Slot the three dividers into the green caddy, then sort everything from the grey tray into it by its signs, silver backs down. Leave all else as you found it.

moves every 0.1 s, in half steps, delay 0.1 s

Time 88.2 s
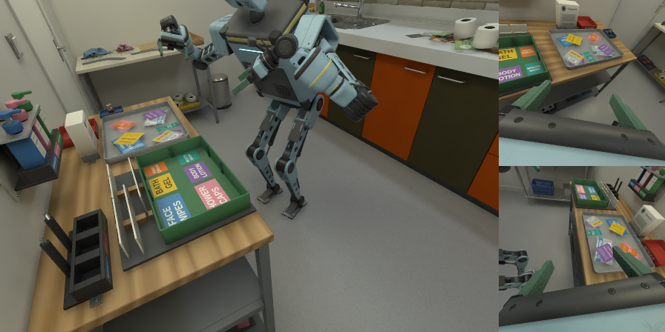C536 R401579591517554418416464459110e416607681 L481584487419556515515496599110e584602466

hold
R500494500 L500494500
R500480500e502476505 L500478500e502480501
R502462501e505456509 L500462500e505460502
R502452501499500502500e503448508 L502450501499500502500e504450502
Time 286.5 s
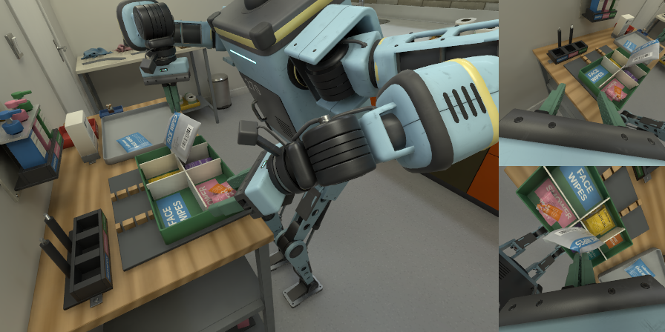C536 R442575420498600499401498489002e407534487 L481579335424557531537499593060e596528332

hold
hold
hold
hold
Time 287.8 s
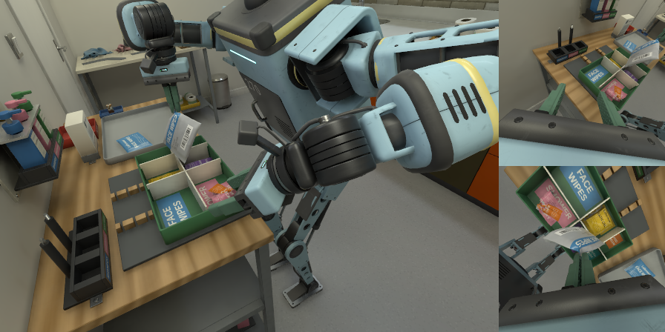C536 R442575420498600499401498489002e407534487 L481579335424557531537499593060e596528332

hold
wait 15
R498500499501492498500
R499500497501482498500
R497502497500474500500
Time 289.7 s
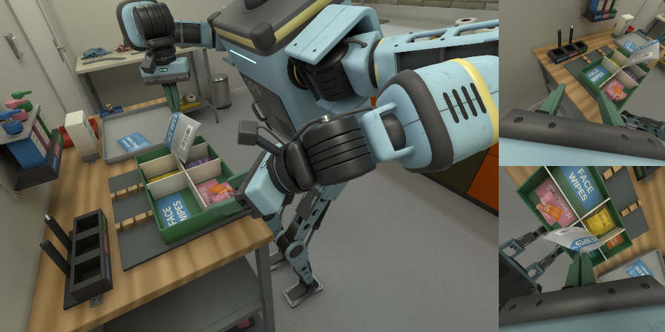C536 R442575420499600499401499487002e407534487 L481579335424557531537499593060e596528332

R499504493500468500500
R499514482501468498500
R498528469501474498500
R500542450500486500500
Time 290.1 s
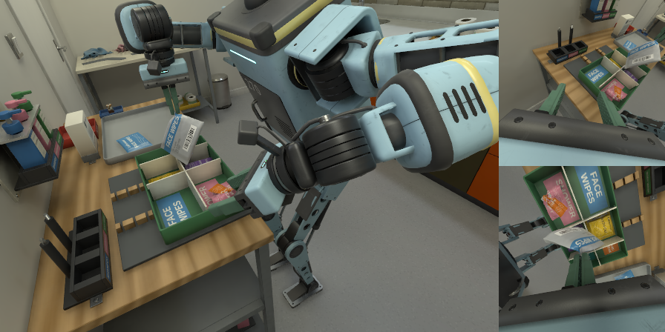C536 R442576418500600499406499465002e407536485 L481579335424557531537499593060e596528332

R501550437
R500552430
R499552428
R501556433
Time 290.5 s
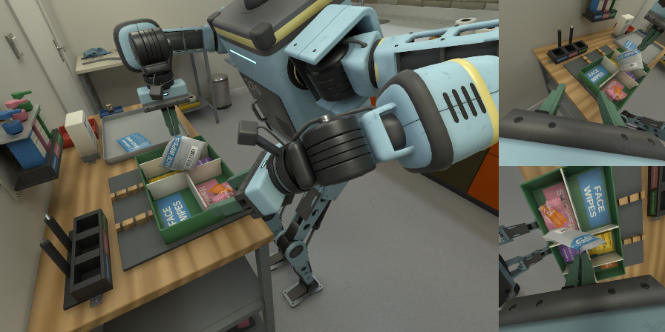C536 R441587405500600500409500459003e410542475 L481579334424557531537499593060e596528332

R500562439
R500564445
R499564452
R501564459
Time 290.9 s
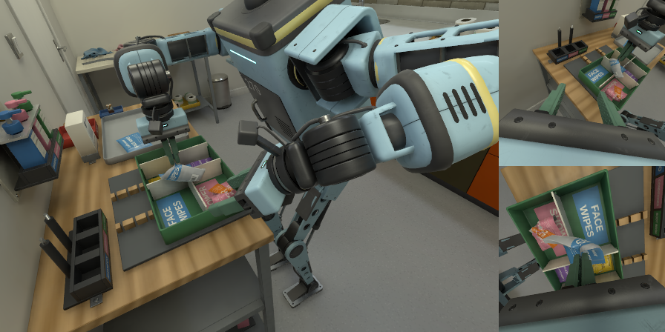C536 R441600391500600500409500459003e415549464 L481579334424557531537499593060e596528332

R501562463
R499554467
R499546471
R501534472
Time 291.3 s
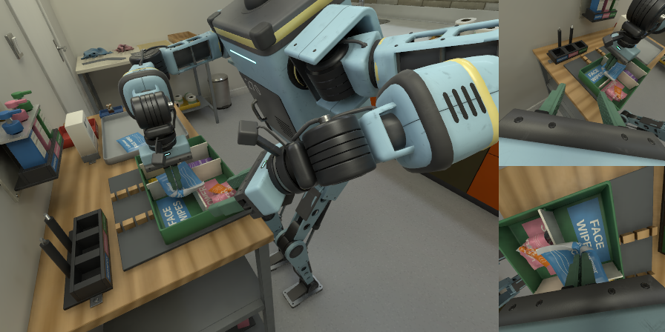C536 R441614383500600500409500460003e420556457 L481579334424557531537499593060e596528332

R499528471
R499522473
R501518478500500500512
R501510487
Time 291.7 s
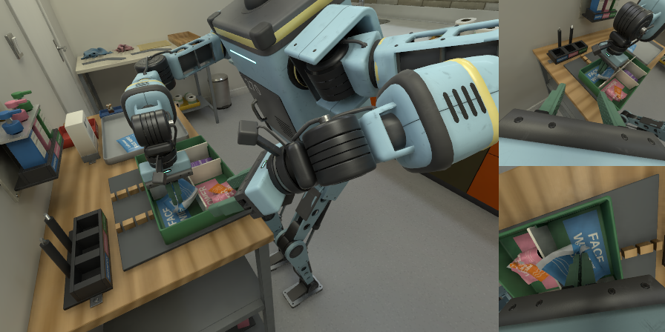C536 R441620377500600500409500459003e425559452 L481579334424557531537499593060e596528332

hold
hold
hold
hold
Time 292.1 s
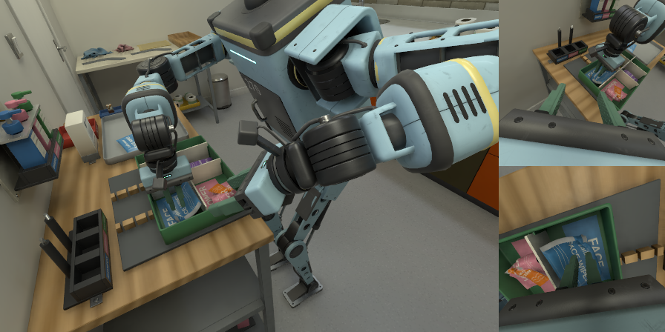C536 R441622375500600500409500459015e426560450 L481579335424557531537499593060e596528332

hold
R498478499
R497454503
R493428510498502499500
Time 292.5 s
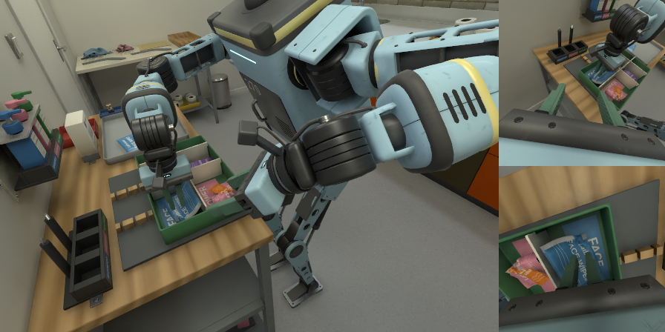C536 R441620375500600500409500459015e426559450 L481579334424557531537499593060e596528332

R489418521497508501507
R482444531495520502500
R476480535491530500510
R471498536491536500500
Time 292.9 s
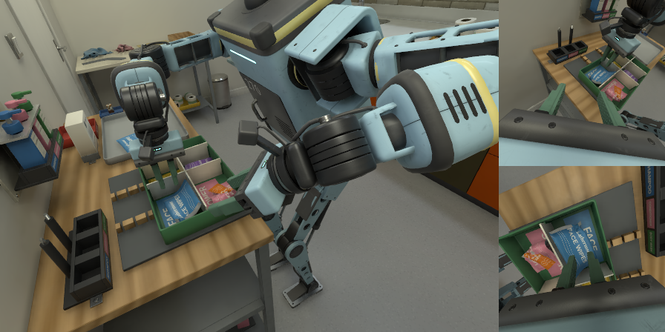C536 R439605380499600497406498467022e421551456 L481579334424557531537499593060e596528332

R471502537490536502507
R472502538488536501500
R472502538488536501506
R472502538491536500500
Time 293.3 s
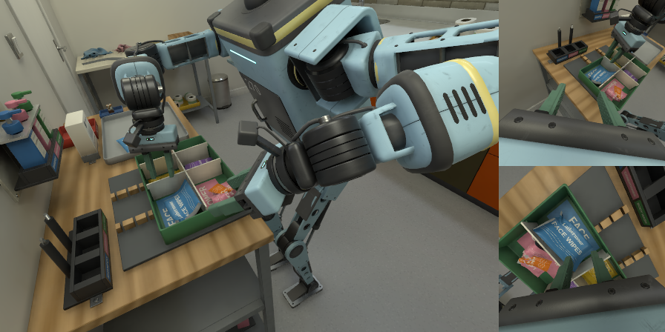C536 R432605388496599489400495494035e413552468 L481579334424557531537499593060e596528332

R474502534491534500500
R485500520493520501500
hold
R500500500
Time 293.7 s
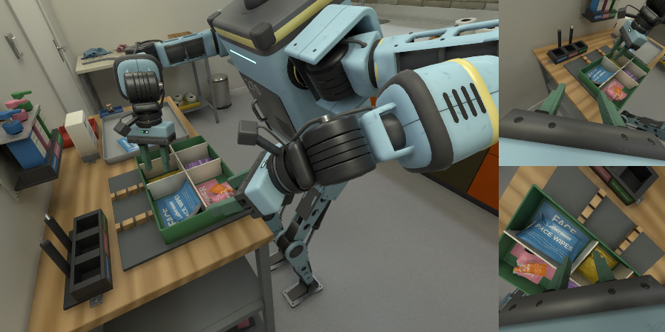C536 R427605395492598484402495517041e409553477 L481579335424557531537499593060e596528332

hold
R497502503500502500507
R486502516497516501500
R477500532493530501509
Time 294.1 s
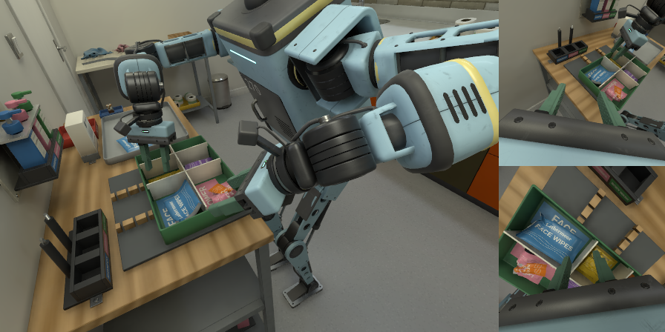C536 R427605395491598483402494518046e409553478 L481579334424557531537499593060e596528332

R472500538488536501500
R471500537488536501506e486500551
R472502538490536502500e489498545
R472502538490536502504
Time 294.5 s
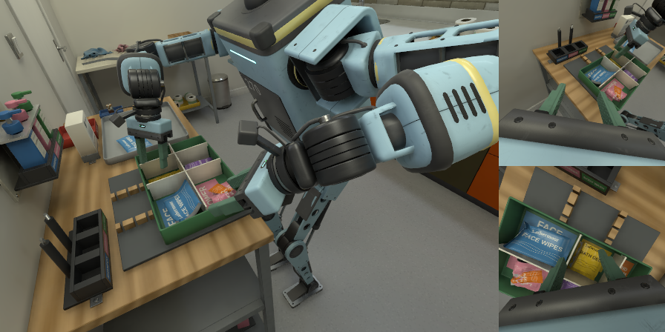C536 R421605403486597479409496542061e406554487 L481579335424557531537499593060e596528332

R470500539490536502500
R470500539493536501504
R471502542495538502500
R471500542495538502500
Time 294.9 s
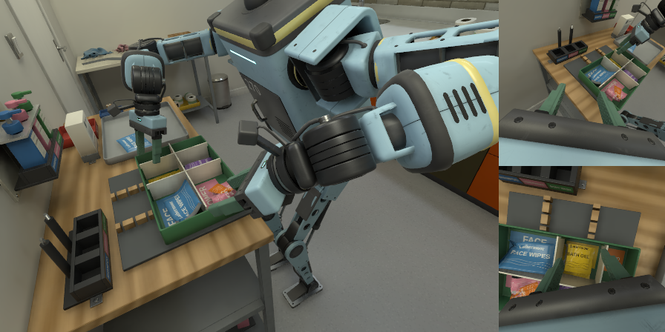C536 R415605412478595477425498566069e405555497 L481579335424557531537499593060e596528332

R471500542496536500500
R470502544497536501500
R470500544499538502500
R471500542500538500500
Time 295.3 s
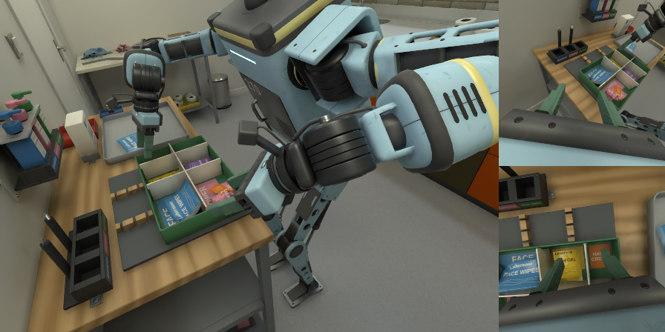C536 R408606421471594481447500585069e404556506 L481579335424557531537499593060e596528332

R471500542502538501500e500494524
R472500544502538501500e501492522
R472500544500538500500
R472502544500536500500
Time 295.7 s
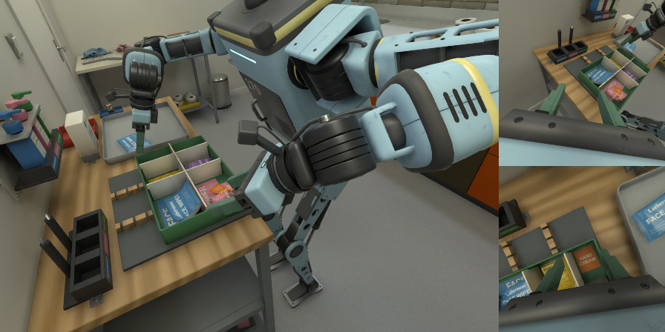C536 R402605431466594491474500597069e404555511 L481579334424557531537499593060e596528332

R472500544501538503500
R472500544502538501500
R473500543500536500500
R472500544500538500500
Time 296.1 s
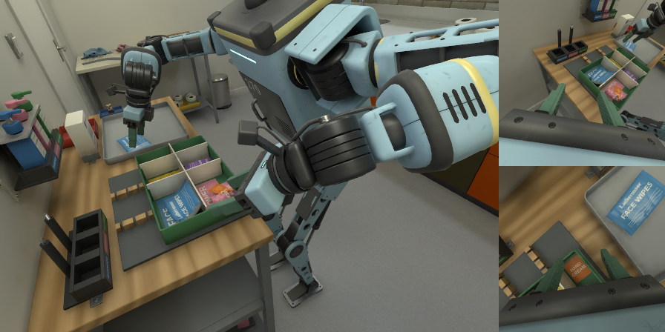C536 R396605441465593501503500600069e405556516 L481579335424557531537499593060e596528332

R474500545502538501500
R474502545502538501500
R473504543499538502500
R473504543501538503500
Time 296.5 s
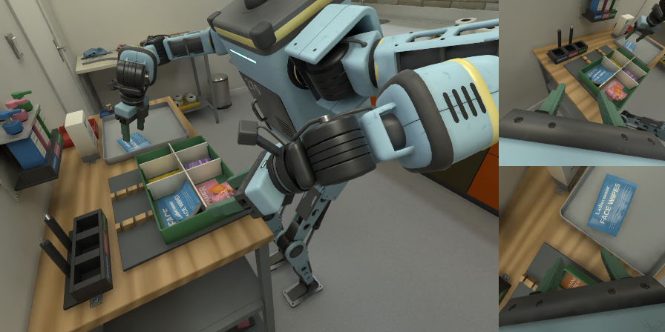C536 R390606451466593512532500595069e406557521 L481579335424557531537499593060e596528332

R474506543502536501500e503496519
R474508543502536501500
R474508545501538503500
R474508543501538503500
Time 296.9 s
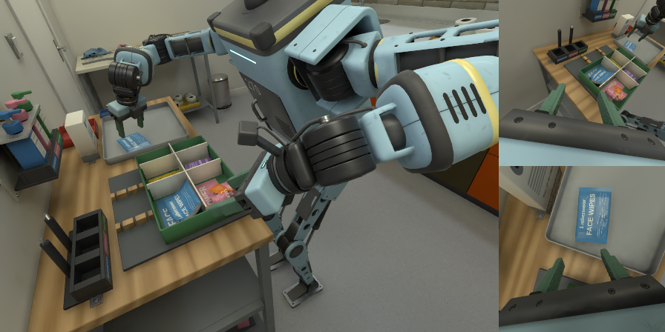C536 R384607461470593522558500582069e407557526 L481579334424557531537499593060e596528332

R474510543502538501500
R477512542502536501500
R476512544502536501500
R474510543501538503500
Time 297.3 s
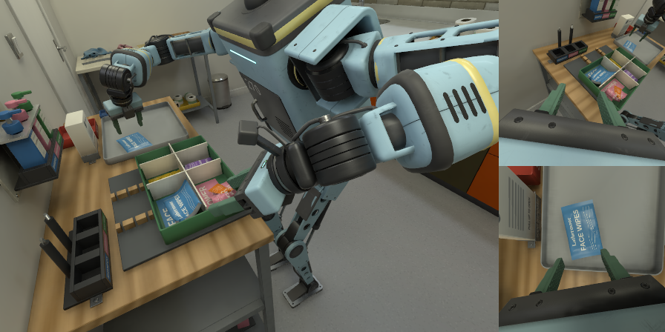C536 R379609471476592530579500562069e408558529 L481579335424557531537499593060e596528332

R475510542501538503500
R475510542501538503500
R474512543502538501500
R476512544502536501500
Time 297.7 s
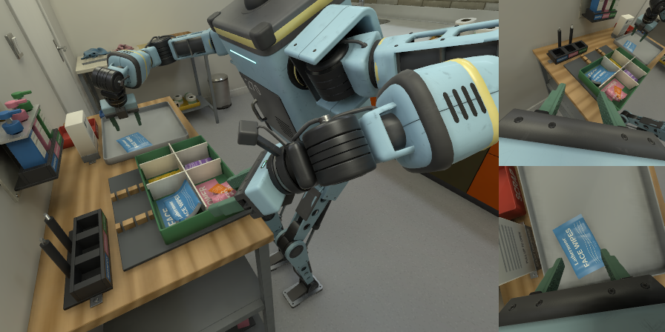C536 R373611480485592536593501536069e409559532 L481579334424557531537499593060e596528332

R477510542501536503500
R476510540501538503500e503496508
R477512538502536501500
R480512537502532501500
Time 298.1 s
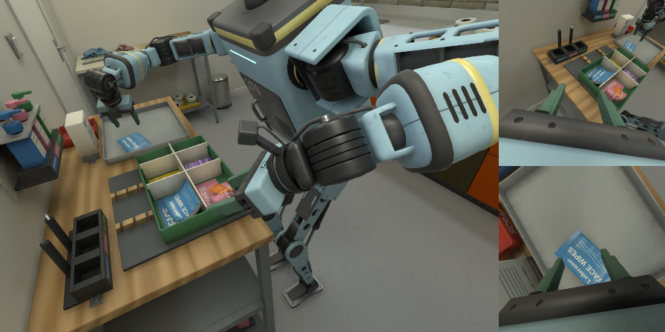C536 R368614490495592540600502508069e410560534 L481579335424557531537499593060e596528332

R487518525500522500500
R493522512499512502500
R498516504
hold
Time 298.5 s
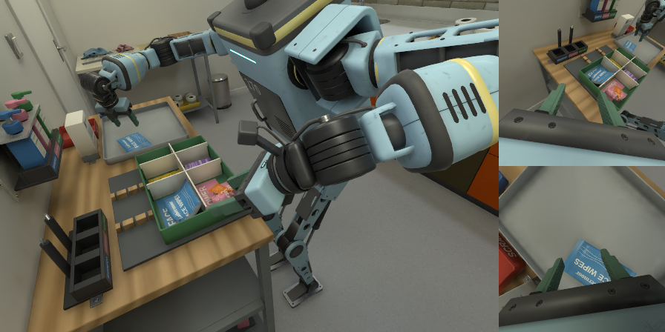C536 R365618496502591541599502490069e410561534 L481579335424557531537499593060e596528332

hold
hold
hold
R499510513501500498500
R500522524
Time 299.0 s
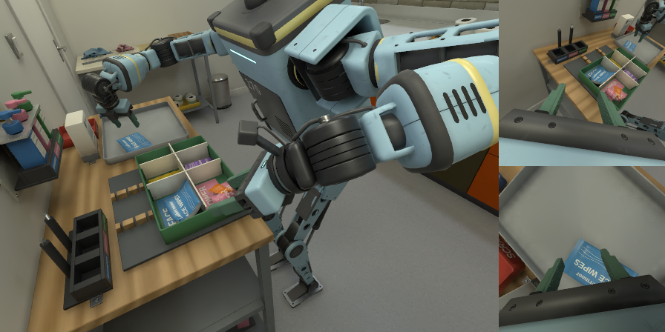C536 R365619496502591541599503490069e410561534 L481579335424557531537499593060e596528332

R502532531501498498500
R502534529501498498500
R503534519
R501532507
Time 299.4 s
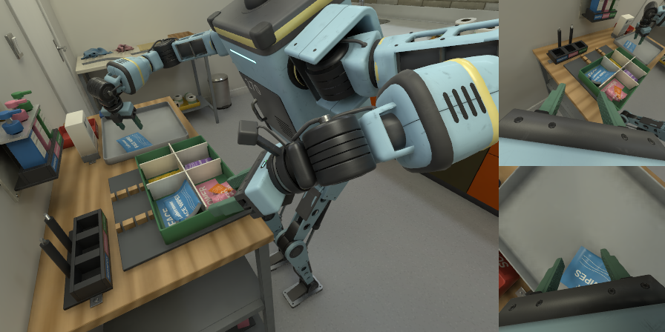C536 R365625502503591541600501490069e412563538 L481579335424557531537499593060e596528332

R500526500
R501522498
R498516499
R498510499
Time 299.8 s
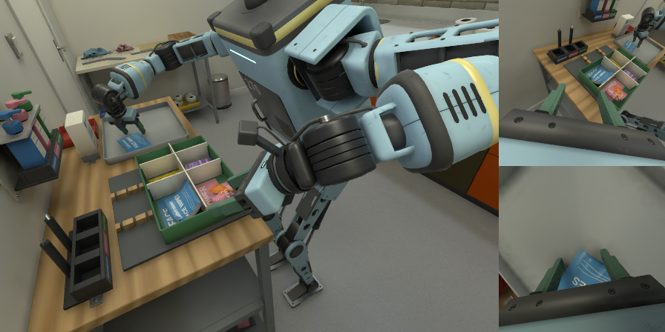C536 R366631502503591541600501490069e412566537 L481579334424557531537499593060e596528332

R500504500
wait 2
R503502499
R503500499500500500460
R503500499500500500460
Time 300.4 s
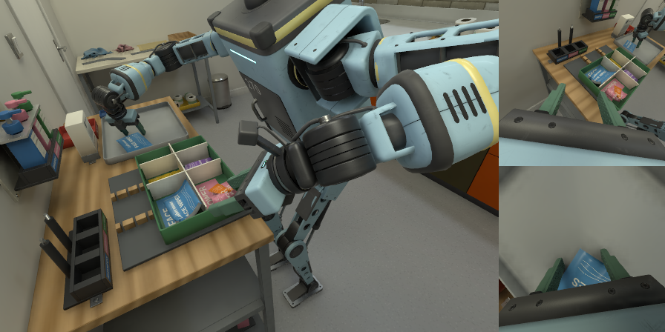C536 R365632502503591541600501490069e412566537 L481579334424557531537499593060e596528332

R500500500500500500460
R499500502500500500490
R500498500500500500490
R500498500500500500490
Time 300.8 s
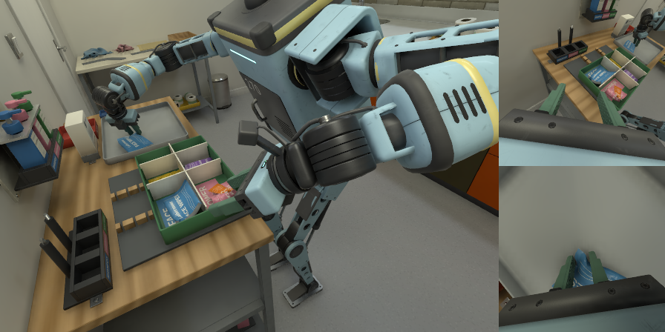C536 R366632502504591541600500491034e412566537 L481579335424557531537499593060e596528332

R500500500500500500490
R500500500500500500490
R500500500500500500490
R500500500500500500493
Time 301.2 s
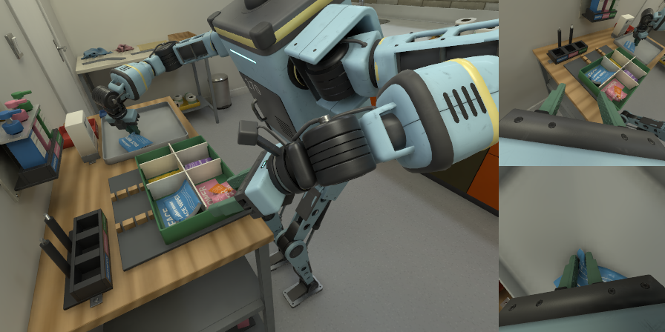C536 R366632502504591541600500491015e412566537 L481579334424557531537499593060e596528332

R500500500500500500494
hold
hold
hold
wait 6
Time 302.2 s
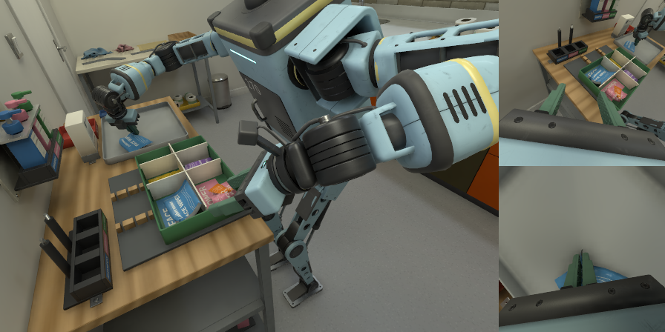C536 R366632502504591541600500491005e412566537 L481579335424557531537499593060e596528332

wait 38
R500484500
R500466500
R499446497
R501430492
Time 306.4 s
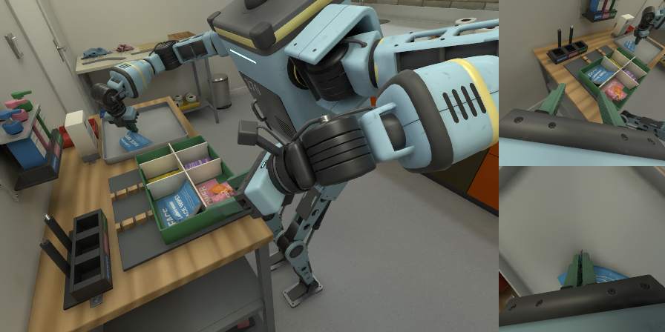C536 R366628502503591541600500491005e412565538 L481579335424557531537499593060e596528332

R503422488
R504416486e494462499
R503414488e491444496
R504412486502500501500e495434498
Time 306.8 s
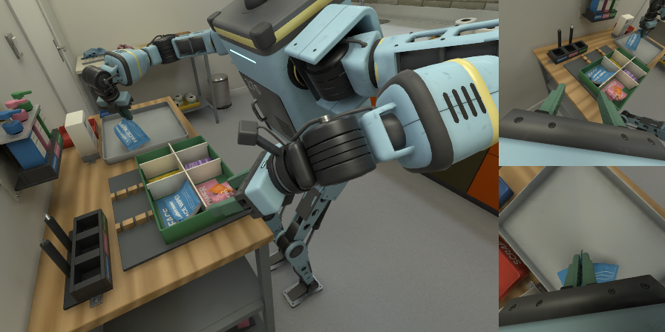C536 R366611500503591541600501491005e411558538 L481579335424557531537499593060e596528332

R507412484500496500500e493428490
R512416477500490500500e499426493
R518428469500480500500e500430489
R524446460501470498500e500444485
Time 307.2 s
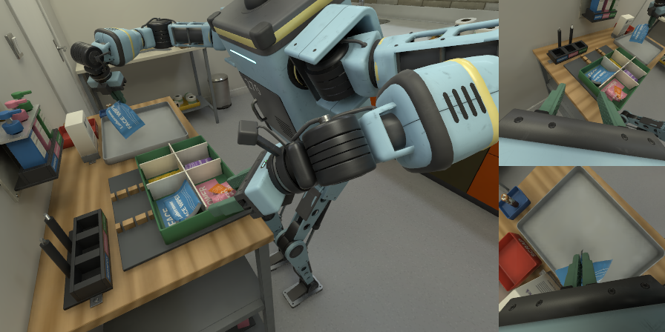C536 R368592496501591541600501495005e410543537 L481579335424557531537499593060e596528332

R529466458501466498500e502450486
R529478458500464500500e503454488
R529482458500464500500e506452485 Le500502500
R530484456501464498500e507450484
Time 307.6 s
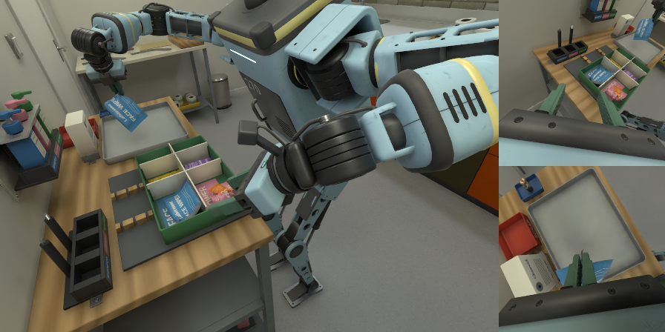C536 R374583487491591541598501520005e411531534 L481579334424557531537499593060e596528332

R530482456500462500500e507456484
R529482458500464500500e505470485
R529486458499464497500
R530486456499462497500
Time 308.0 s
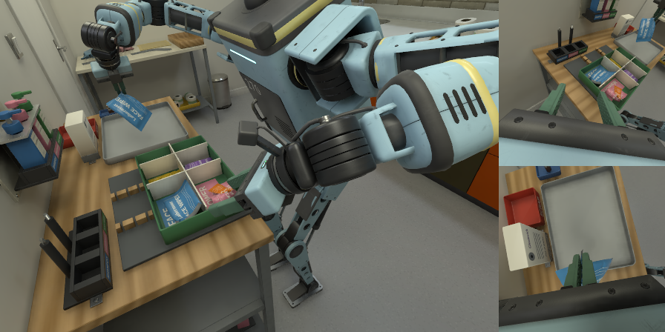C536 R380579478480591537589501546005e412522531 L481579334424557531537499593060e596528332

R530488456500464500500
R530490456500464500500
R531492455500464500500
R530492456500464500500
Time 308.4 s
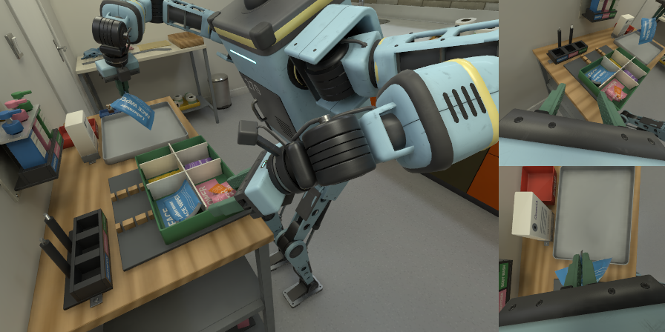C536 R387577468471591530572500570005e412519527 L481579335424557531537499593060e596528332

R530494456498464499500
R530494456498462499500e501488483
R531496455500462500500
R531496455500464500500
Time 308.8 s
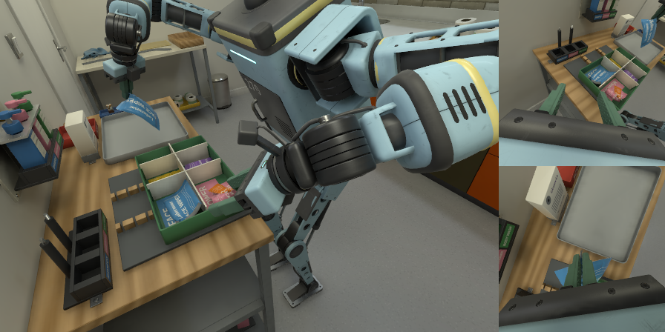C536 R394575458463591520549500587005e411517523 L481579335424557531537499593060e596528332

R533496455501464498500
R533496455500464500500
R533498455498464499500
R533498455498462499500
